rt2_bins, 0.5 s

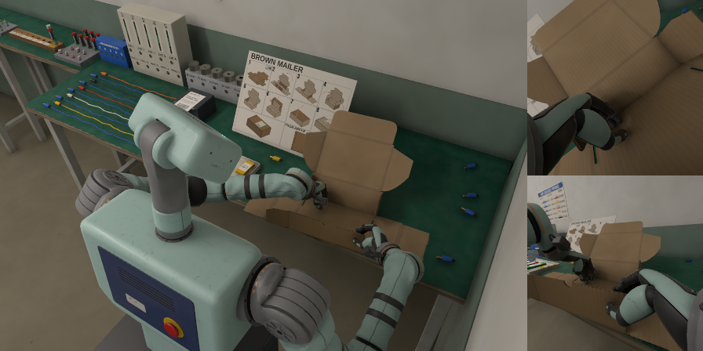R 461 -204 54, 0 77 -64, 98 12 15, 4, tips 13 35 100, 17 50 102, 4 53 102. L 558 -51 14, 4 -19 -98, -99 -12 -2, 11, tips 13 -31 103, 18 -53 105, 4 -55 103. Base. Camera -280 -434 1037, 59 42 -70, 54 -84 -5

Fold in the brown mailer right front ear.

0 128 129 128 128 128 128 255 129 132 127 128 123 126 128 121 127 128 128 128 128 128 128 192 128 128 128 128 128 128 128 128 128 128 128 128
